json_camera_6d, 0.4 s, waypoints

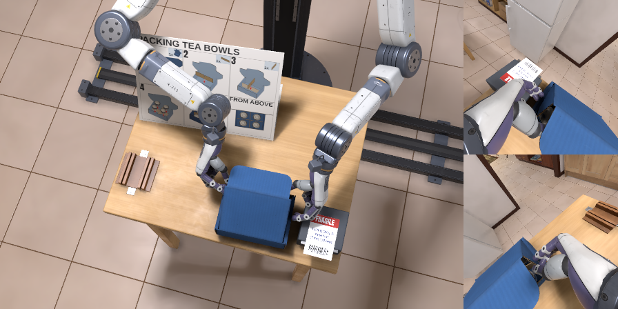R -20 86 1423, 57 73 39, -82 50 28, 4, tips 16 35 126, 26 55 127, 6 53 124, -10 42 57, -22 42 52. L 159 134 1399, -72 38 58, -51 -86 -7, 59, tips 15 -10 124, 24 -84 125, 7 -84 125, -10 -41 64, -22 -40 59. Base. Camera 1478, -5 -33 -94
{"right": {"position": [-0.020, 0.086, 1.423], "rotation": [-0.009, 0.477, -0.879, -0.823, 0.496, 0.277], "gripper": 0.004, "thumb": [0.016, 0.035, 0.126], "index": [0.026, 0.055, 0.127], "middle": [0.006, 0.053, 0.124], "ring": [-0.010, 0.042, 0.057], "little": [-0.022, 0.042, 0.052]}, "left": {"position": [0.159, 0.134, 1.399], "rotation": [-0.472, 0.349, -0.810, -0.509, -0.858, -0.073], "gripper": 0.059, "thumb": [0.015, -0.010, 0.124], "index": [0.024, -0.084, 0.125], "middle": [0.007, -0.084, 0.125], "ring": [-0.010, -0.041, 0.064], "little": [-0.022, -0.040, 0.059]}, "base": [0.000, 0.000, 0.000]}

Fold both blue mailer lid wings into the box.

{"right": {"position": [-0.019, 0.087, 1.425], "rotation": [-0.006, 0.479, -0.878, -0.820, 0.500, 0.278], "gripper": 0.000, "thumb": [0.019, 0.050, 0.121], "index": [0.023, 0.045, 0.124], "middle": [0.006, 0.051, 0.124], "ring": [-0.010, 0.042, 0.057], "little": [-0.021, 0.042, 0.052]}, "left": {"position": [0.168, 0.131, 1.393], "rotation": [-0.472, 0.349, -0.810, -0.509, -0.858, -0.073], "gripper": 0.059, "thumb": [0.015, -0.009, 0.124], "index": [0.024, -0.084, 0.125], "middle": [0.007, -0.083, 0.125], "ring": [-0.010, -0.040, 0.065], "little": [-0.021, -0.039, 0.060]}, "base": [0.000, 0.000, 0.000]}
